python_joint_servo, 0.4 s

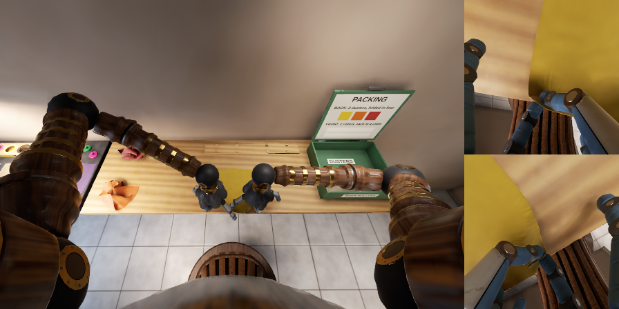R joints 53 60 -123 129 -133 88 77, 385 -109 40, -1 0 -100, -99 -17 1, 0, tips 0 -10 177, 115 0 177, 0 8 176, -115 0 177. L joints 30 82 -132 129 -125 65 76, 383 87 40, -1 1 -100, 83 -56 -1, 0, tips 0 10 178, 116 0 177, 0 -8 178, -117 0 177. Torso joints 460. Base. Head 0 56. Camera 107 -1 872, 56 0 -83, 0 -100 0
right.servo_j([0.918, 1.041, -2.153, 2.259, -2.325, 1.529, 1.350])
right.gripper.move(0.000)
right.move_thumb(0.000, -0.010, 0.177)
right.move_index(0.115, 0.000, 0.177)
right.move_middle(0.000, 0.008, 0.176)
right.move_ring(-0.115, 0.000, 0.177)
left.servo_j([0.530, 1.426, -2.312, 2.243, -2.186, 1.128, 1.321])
left.gripper.move(0.000)
left.move_thumb(0.000, 0.010, 0.178)
left.move_index(0.116, 0.000, 0.177)
left.move_middle(0.000, -0.008, 0.178)
left.move_ring(-0.117, 0.000, 0.177)
torso.move(0.460)
base.move(0.000, 0.000, 0.000)
head.move(-0.001, 0.978)

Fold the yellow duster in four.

right.servo_j([0.891, 1.066, -2.058, 2.228, -2.194, 1.558, 1.303])
right.move_thumb(0.000, 0.005, 0.167)
right.move_middle(0.000, -0.014, 0.160)
right.move_ring(-0.116, 0.000, 0.176)
left.servo_j([0.521, 1.479, -2.258, 2.212, -2.039, 1.122, 1.235])
left.move_thumb(0.000, -0.009, 0.166)
left.move_middle(0.000, 0.019, 0.158)
left.move_ring(-0.116, 0.000, 0.177)
